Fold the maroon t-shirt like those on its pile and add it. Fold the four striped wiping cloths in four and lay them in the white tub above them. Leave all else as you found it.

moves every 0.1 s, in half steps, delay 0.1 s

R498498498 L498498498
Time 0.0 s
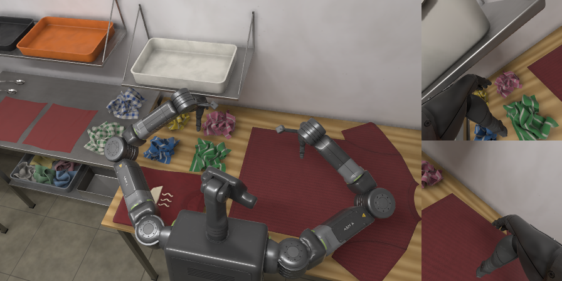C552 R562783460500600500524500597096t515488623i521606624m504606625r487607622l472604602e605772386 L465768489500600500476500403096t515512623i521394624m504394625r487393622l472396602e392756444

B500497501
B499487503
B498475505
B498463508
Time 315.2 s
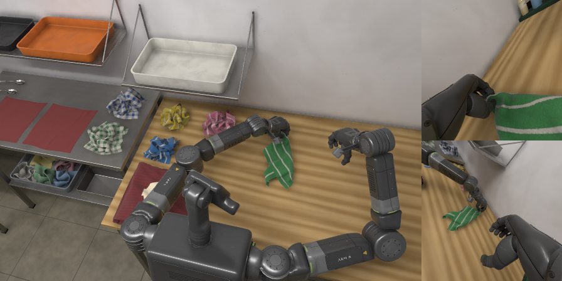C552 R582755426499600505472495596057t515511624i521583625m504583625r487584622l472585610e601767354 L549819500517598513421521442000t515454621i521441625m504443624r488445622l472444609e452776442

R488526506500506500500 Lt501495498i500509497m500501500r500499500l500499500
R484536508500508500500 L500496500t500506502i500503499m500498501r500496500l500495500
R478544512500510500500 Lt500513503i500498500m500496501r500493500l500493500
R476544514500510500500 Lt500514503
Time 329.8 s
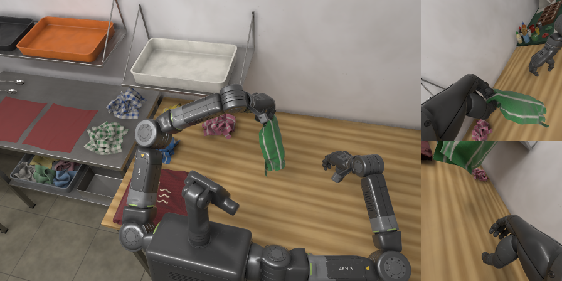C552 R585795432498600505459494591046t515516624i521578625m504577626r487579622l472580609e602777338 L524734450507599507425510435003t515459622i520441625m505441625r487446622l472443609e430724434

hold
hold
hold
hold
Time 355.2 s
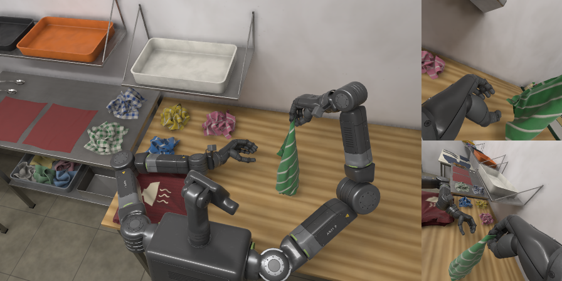C552 R549729440477597495437489577000t514546621i522557626m504551624r487550622l472552610e585748383 L514785453594529483482500402040t515481624i521425625m504426625r487425622l472423609e388785447

R506496502500476498500e488484506 L514504500498502492500
R506496502500476500500 L516504500500502492500t500499500
R508496500500478500500e488486508 L516504502500502494500i500501500
R506498500500478500500e488484508 L514504500498502494500e512512502
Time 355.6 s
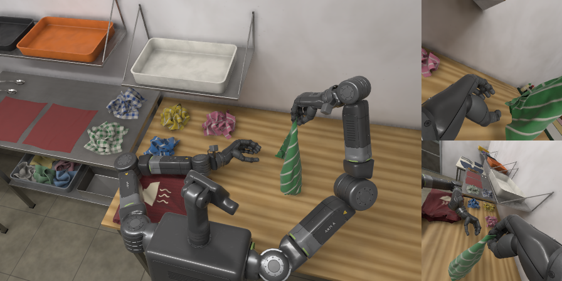C552 R550729441478597492425489566000t514546621i522557626m504551624r487550622l472552610e583745384 L517785453595525481481500402039t515480625i521426625m504426625r487426622l472424609e391789447

R506496500500482500500 L510502498498502494500
R502494500500486500500e490484502 L508500498500502494500
R500496498500492500500
L500498500
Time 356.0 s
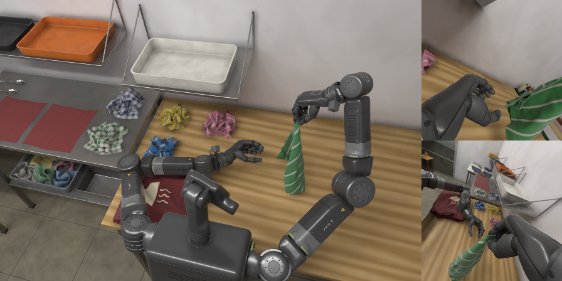C552 R552729441479597489419489558000t514546621i522557626m504551624r487550622l472552610e582742385 L520786454596521480480500402038t515480625i521427625m504426625r487426622l472424609e392791447

hold
hold
hold
hold
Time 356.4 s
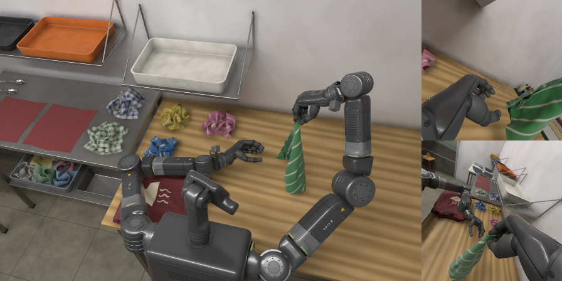C552 R552729441479597489419489558000t514546621i522557626m504551624r487550622l472552610e582742385 L520786454596521480480500402038t515480625i521427625m504426625r487426622l472424609e392791447

hold
hold
hold
hold
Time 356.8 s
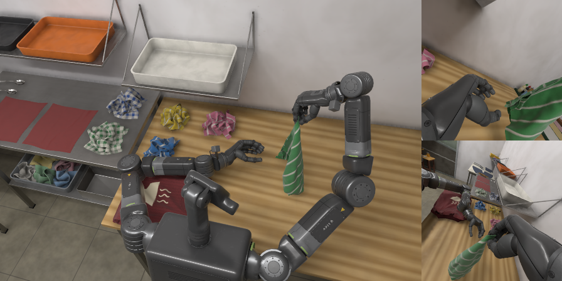C552 R552729441479597489419489558000t514546621i522557626m504551624r487550622l472552610e582742385 L520786454596521480480500402038t515480625i521427625m504426625r487426622l472424609e392791447

hold
hold
hold
hold
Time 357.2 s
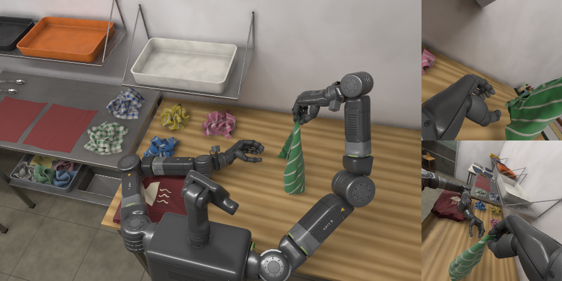C552 R552729441479597489419489558000t514546621i522557626m504551624r487550622l472552610e582742385 L520786454596521480480500402038t515480625i521427625m504426625r487426622l472424609e392791447

hold
hold
hold
hold
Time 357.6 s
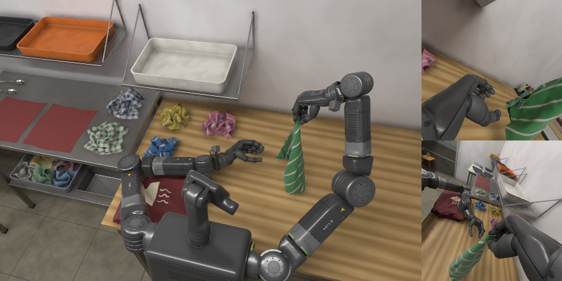C552 R552729441479597489419489558000t514546621i522557626m504551624r487550622l472552610e582742385 L520786454596521480480500402038t515480625i521427625m504426625r487426622l472424609e392791447

hold
hold
hold
hold
hold
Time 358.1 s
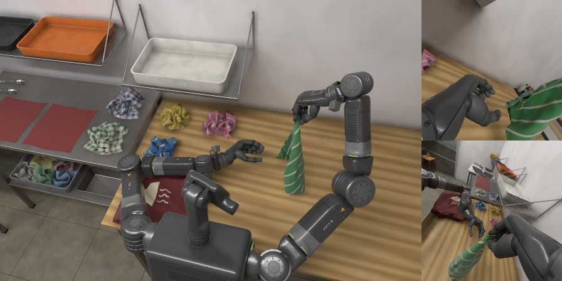C552 R552729441479597489419489558000t514546621i522557626m504551624r487550622l472552610e582742385 L520786454596521480480500402038t515480625i521427625m504426625r487426622l472424609e392791447

hold
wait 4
L510496496502500504500t500497500i500501500m500501500r500502500l500502500
L522494492502502510500t500492499i500504500m500502500r500504500l500504500
L536492489504504518500t500499500i500501500m500501500
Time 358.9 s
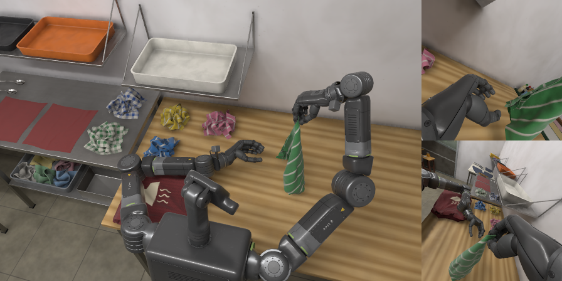C552 R552729441479597489419489558000t514546621i522557626m504551624r487550622l472552610e582742385 L521786453595523480479501402037t515479625i521427625m504427625r487427622l472425609e395789448

R498498498 L544492487506504522500t500494499i500504499m500503499r500503500l500503500
L544494487506504520500t500500501i500502500m500502500e554444515
L538496489504502514500t500498500i500502500m500501500
L532496490t501492498i500504499m500502499
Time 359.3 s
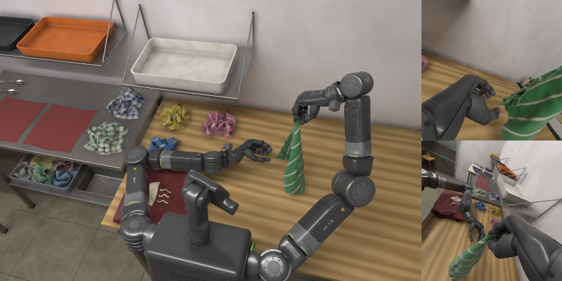C552 R552729441479597489419489558000t514546621i522557626m504551624r487550622l472552610e582742385 L529786451591536478477500403029t515474624i521431625m504429625r487431621l472428609e404779451

L530498490t500499500i501500500m500501500r500501500l500501500
L526496492500500500500t500502500i500500501m500502500
L522496492i500499501
L516496494
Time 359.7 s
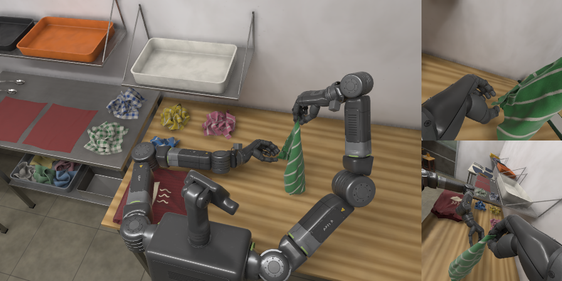C552 R552729441479597489419489558000t514546621i522557626m504551624r487550622l472552610e582742385 L535786450590538478476500403027t515473624i521432626m504431625r487431621l472429609e411779452

L510498496
hold
hold
hold
